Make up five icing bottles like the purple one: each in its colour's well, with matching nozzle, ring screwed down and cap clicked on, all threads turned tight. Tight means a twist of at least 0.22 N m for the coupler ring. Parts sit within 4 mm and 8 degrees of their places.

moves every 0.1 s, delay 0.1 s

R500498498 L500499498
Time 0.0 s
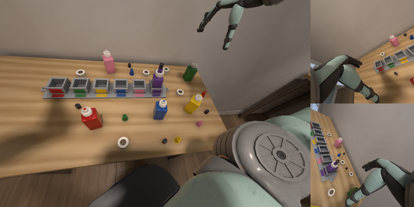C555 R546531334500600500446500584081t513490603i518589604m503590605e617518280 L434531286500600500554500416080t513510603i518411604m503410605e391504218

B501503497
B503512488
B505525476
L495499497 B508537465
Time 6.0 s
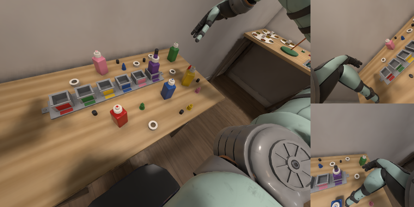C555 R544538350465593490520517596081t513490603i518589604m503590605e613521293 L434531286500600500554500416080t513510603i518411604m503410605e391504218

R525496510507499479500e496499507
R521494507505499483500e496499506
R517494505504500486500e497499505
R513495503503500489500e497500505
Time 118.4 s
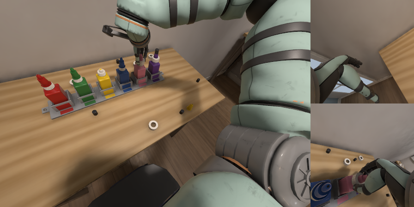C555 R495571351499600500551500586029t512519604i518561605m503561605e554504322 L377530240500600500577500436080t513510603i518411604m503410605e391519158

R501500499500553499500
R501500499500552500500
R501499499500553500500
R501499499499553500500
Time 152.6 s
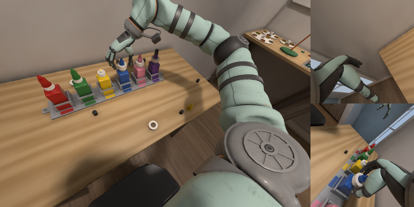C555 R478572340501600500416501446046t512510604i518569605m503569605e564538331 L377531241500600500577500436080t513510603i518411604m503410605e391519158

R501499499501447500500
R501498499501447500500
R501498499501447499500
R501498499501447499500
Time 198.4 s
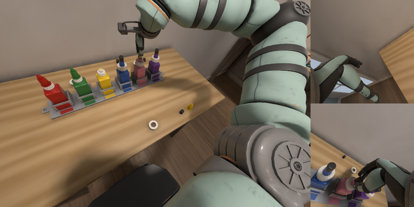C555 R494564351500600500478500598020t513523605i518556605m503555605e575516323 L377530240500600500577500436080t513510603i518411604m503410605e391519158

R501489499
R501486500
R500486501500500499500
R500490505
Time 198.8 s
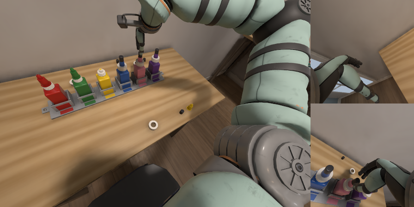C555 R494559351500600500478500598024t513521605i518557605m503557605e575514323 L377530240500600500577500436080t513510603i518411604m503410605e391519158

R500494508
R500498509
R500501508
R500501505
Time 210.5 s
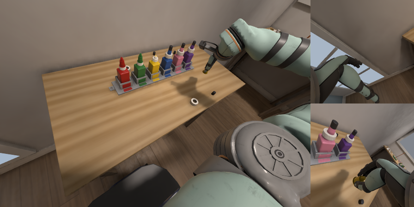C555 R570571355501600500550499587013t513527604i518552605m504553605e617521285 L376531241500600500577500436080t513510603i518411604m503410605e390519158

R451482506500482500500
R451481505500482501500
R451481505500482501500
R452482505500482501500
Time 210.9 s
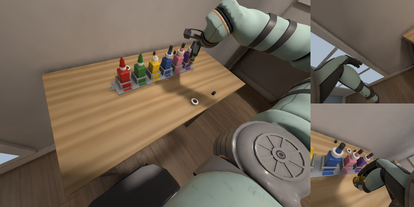C555 R548564358501600500525499597013t513527604i518552605m504553605e610521297 L377531241500600500577500436080t513510603i518411604m503410605e391519158

R452483505500482500500
R451486506500482500500
R452490505500482501500
R456498504501483501500e474500521
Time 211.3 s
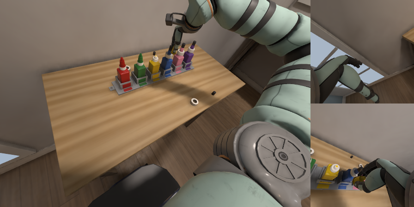C555 R524557361501600500494500600013t513527604i518552605m504553605e596521313 L377531241500600500577500436080t513510603i518411604m503410605e391519158

R462507504501485501500e477500517
R476514503500490501500
R490516501
R498510500
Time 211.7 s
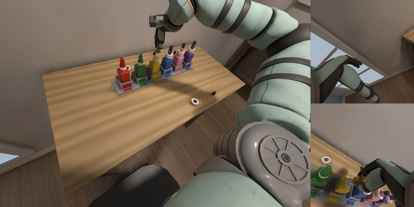C555 R512563362501600500478500598013t513527604i518552605m504553605e589522318 L377531241500600500577500436080t513510603i518411604m503410605e391519158

R501503500501499500500
R501499499
Rt501504499m500498499
hold
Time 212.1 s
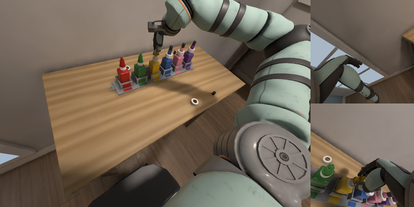C555 R512564362501600501477499597013t513527604i518552605m504553605e589522318 L377531241500600500577500436080t513510603i518411604m503410605e391519158

hold
hold
R502498500
hold
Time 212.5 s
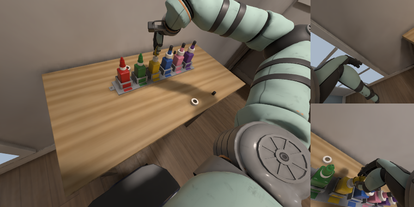C555 R512564362501600501477499597013t513527604i518552605m504553605e589522318 L377531241500600500577500436080t513510603i518411604m503410605e391519158

R501499499
hold
hold
R500503499499501501500
R499509499
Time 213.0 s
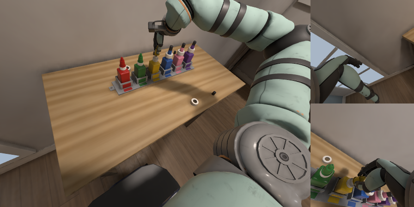C555 R512565362500600500478500598013t513527604i518552605m504553605e589522318 L377531241500600500577500436080t513510603i518411604m503410605e391519158

R500511499
R500509499
R501504499
hold
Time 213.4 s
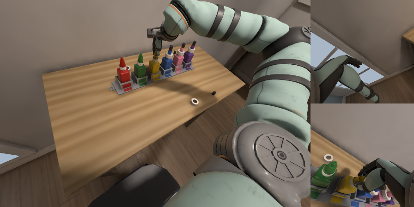C555 R511569362500600500478500598013t513527604i518552605m504553605e589524319 L377531241500600500577500436080t513510603i518411604m503410605e391519158

hold
R500499499
Rt501503500m500499500
Rt500501500i500499500
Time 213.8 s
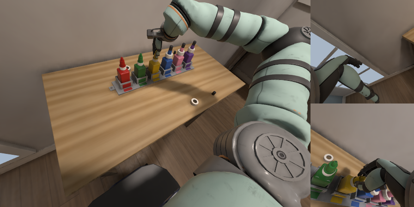C555 R511569362500600500478500598014t513527604i518553605m504553605e589524319 L377531241500600500577500436080t513510603i518411604m503410605e391519158

Rt500499500i500501500m500501500
Rt500499500i500502500
Rt500498500i500502500m500502500
Rt500497500i500503500m500503500
Rt500496500i500504500m500505500
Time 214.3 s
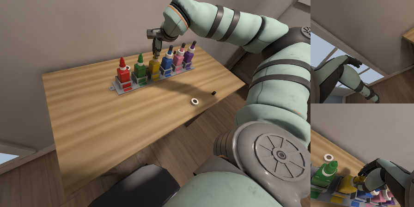C555 R511569362500600500478500598018t513525604i518555605m504555605e589524319 L377531241500600500577500436080t513510603i518411604m503410605e391519158

Rm500505500
Rt500497500m500502500
Ri500501500m500501500
Rt500498500i500501500
Rt500498500
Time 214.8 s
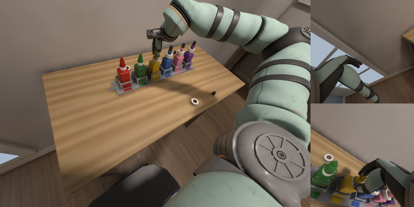C555 R511569362500600500478500598027t513520604i518559605m504559605e589524319 L377531241500600500577500436080t513510603i518411604m503410605e391519158

hold
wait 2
R502486498500501500500t500494500i500506500m500506500
R505475496500504500500t500489500i500511500m500511500
R510475492500509501500
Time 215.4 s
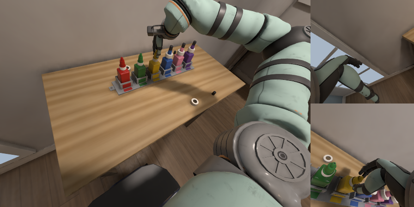C555 R512564362500600500481500598037t513515604i518564605m504564605e590522318 L377531241500600500577500436080t513510603i518411604m503410605e391519158

R514481489500513500500
R518491488500517500500
R519500487500519500500
R520507486500519499500
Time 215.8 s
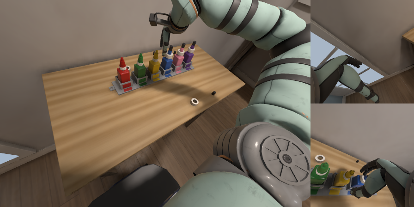C555 R519560357499600500505500600049t513509604i518570605m504570605e592520316 L377531241500600500577500436080t513510603i518411604m503410605e391519158

R520510486499519499500
R520511485499519500500
R520512485500519500500
R520512486500519500500
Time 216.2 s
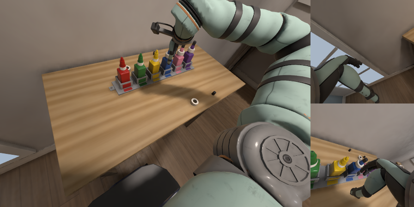C555 R528565350499600500534500594049t513509604i518570605m504570605e595521314 L377531241500600500577500436080t513510603i518411604m503410605e391519158

R519512486499519500500
R519512486499519499500
R520512486500519499500
R520512485500519500500
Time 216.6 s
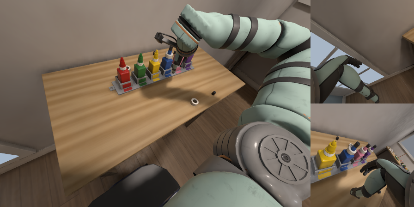C555 R536571344499600500560500580049t513509604i518570605m504570605e596522313 L377531241500600500577500436080t513510603i518411604m503410605e391519158

R520512485499519500500
R520512486499519499500
R519512486500519499500
R519512486500519500500
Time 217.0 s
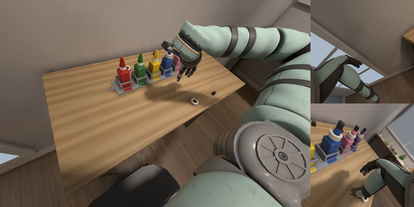C555 R545577338500600500581500559049t513509604i518570605m504570605e598523311 L377531241500600500577500436080t513510603i518411604m503410605e391519158

R520512486499519500500
R520512485499519500500
R519511485500519500500
R519511486500519500500
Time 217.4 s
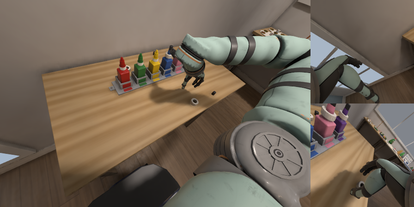C555 R553583332499600500594501533049t513509604i518570605m504570605e602523309 L377531241500600500577500436080t513510603i518411604m503410605e391519158

R520512486499519499500
R519512486500519499500
R518511487500517500500
R514508490500513500500
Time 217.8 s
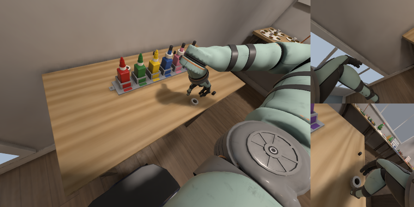C555 R562589326500600500600500505049t513509604i518570605m504570605e605524305 L377531241500600500577500436080t513510603i518411604m503410605e391519158

R510505493500510500500
R505502496
hold
hold
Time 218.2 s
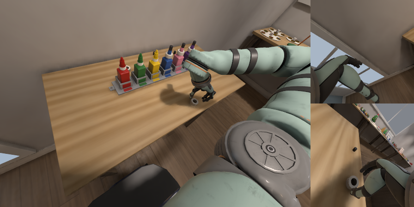C555 R564591325500600500600500496049t513509604i518570605m504570605e606524304 L377531241500600500577500436080t513510603i518411604m503410605e391519158

R500506500500500500500
R501514500t500504500i500497500m500498500
R501516500t500509500i500491500m500492500
R500514500t500513500i500488500m500488500
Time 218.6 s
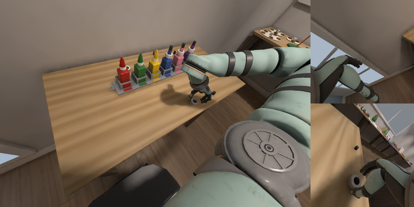C555 R564596325500600500600500496043t513512604i518567605m504568605e605525306 L377531241500600500577500436080t513510603i518411604m503410605e391519158

R500507500500500500500t500511500i500489500m500488500
R501501499t500502500i499499500m499500500
Rt501508498i499496499m500501499
Rt501516496i499491498m500499499
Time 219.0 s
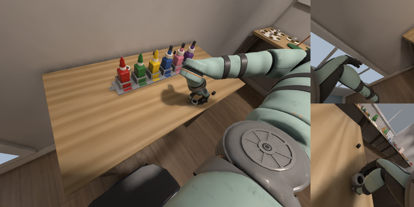C555 R564598325500600500600500496031t513517604i518561605m503562605e605525307 L377531241500600500577500436080t513510603i518411604m503410605e391519158

Rt501517495i500489497m500496498
Rt502518496i500486497m500493499
Rt502517496
hold
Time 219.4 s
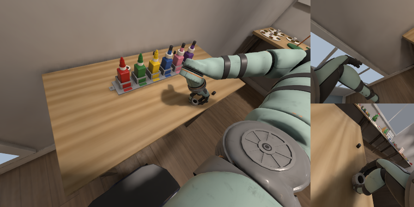C555 R564598325500600500600500496029t512519604i518561605m503561605e605525306 L377531241500600500577500436080t513510603i518411604m503410605e391519158

R500497499
R497487500500498500500
R493476501500495500500
R484469502500490500500
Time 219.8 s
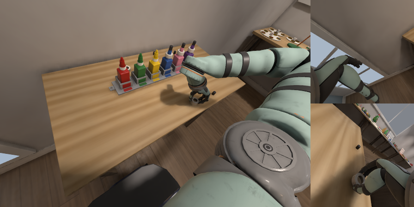C555 R562593325500600500600500500029t512519604i518560605m503560605e605524306 L377531241500600500577500436080t513510603i518411604m503410605e390519158

R476467504500484500500
R472471505500482500500
R470475505500481500500e481495516
R471479505500481500500e479491515
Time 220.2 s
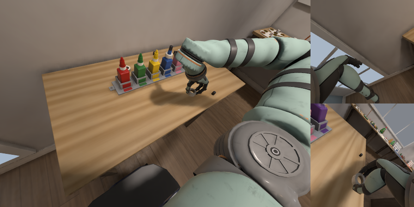C555 R551580327500600500597500526029t512519604i518560605m503560605e599523311 L377530241500600500577500436080t513510603i518411604m503410605e391519158

R471481505500481500500e479488513
R472483504500481500500e479487511
R472484504500482501500e480487509
R472484505500482501500e480486507
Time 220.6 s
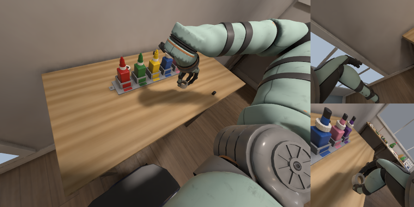C555 R538573330500600500585500552029t512519604i518560605m503560605e590517316 L377530241500600500577500436080t513510603i518411604m503410605e391519158

R472485505501481500500e480485506
R472485505501481500500e481487505
R472484505500482501500e483489504
R472485504500482501500
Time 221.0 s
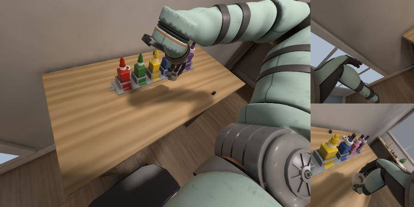C555 R526568332501600500570499572029t512519604i518560605m503560605e584512317 L377531241500600500577500436080t513510603i518411604m503410605e391519158

R472485505500481501500
R472485505500481501500
R472485505500481501500
R472485505500481500500
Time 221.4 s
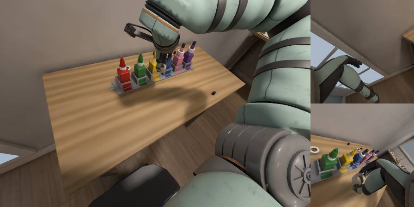C555 R512561335500600499543500590029t512519604i518560605m503560605e576508319 L377531241500600500577500436080t513510603i518411604m503410605e391519158

R472486505501482500500
R472486504501482501500
R473486505500481501500t503518495
R473487505500481501500
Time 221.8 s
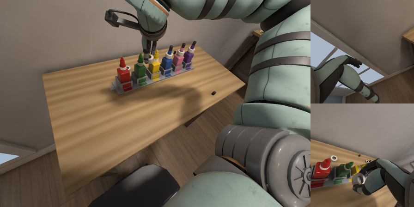C555 R499555337501600500515500599029t513519604i518560605m503560605e570507321 L377531241500600500577500436080t513510603i518411604m503410605e391519158

R472489505500481501500
R472491505500482501500
R473494505500482501500
R475500504500482501500
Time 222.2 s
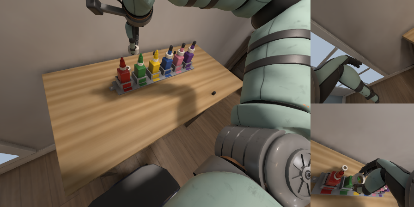C555 R487552339500600500491500600029t513519604i518560605m503560605e566507322 L377531241500600500577500436080t513510603i518411604m503410605e391519158

R478506504501484501500
R485512503501489501500
R492515502500494501500
R497510500
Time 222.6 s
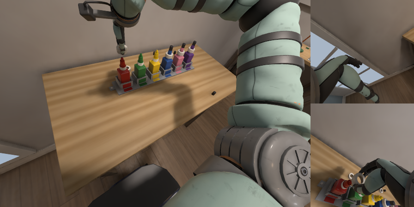C555 R478556341500600500470500595029t513519604i518560605m503560605e561511325 L377531241500600500577500436080t513510603i518411604m503410605e391519158

hold
hold
hold
R502505501
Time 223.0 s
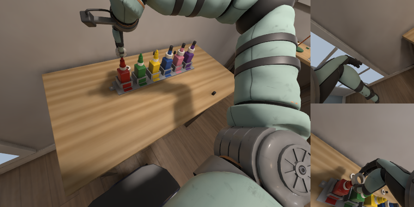C555 R478557341500600500469500595029t513519604i518560605m503560605e561511325 L377531240500600500577500436080t513510603i518411604m503410605e391519158

R503512502
R502514501
R501514499
R501514499
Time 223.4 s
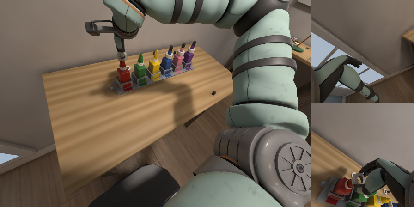C555 R478563342500600500469500595029t513519604i518560605m503560605e561513326 L377531241500600500577500436080t513510603i518411604m503410605e391519158

R502514499
R502513499
R501511499
R501506500
